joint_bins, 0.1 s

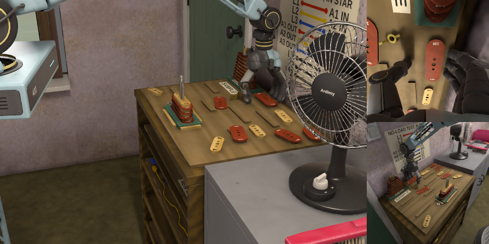R joints -41 72 -20 55 23 55 7, 818 465 36, 2 0 -100, 97 23 2, 85, tips 0 -53 176, 30 55 178, 0 55 178, -30 55 178. Torso joints 645. Camera 443 -1026 642, 6 90 -42, 100 -7 -1

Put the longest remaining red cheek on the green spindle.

128 128 128 128 128 128 128 149 128 128 128 128 128 128 128 128 128 128 128 128 128
